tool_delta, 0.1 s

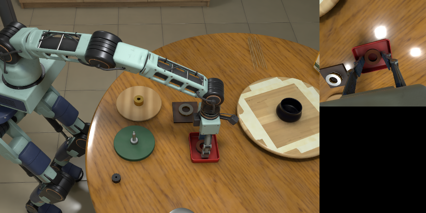R 187 1195 806, 1 100 -1, 6 -1 -100, 64. Base. Camera 1224, 2 77 63, 100 -2 0

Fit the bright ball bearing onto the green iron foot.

R500500500500500500506
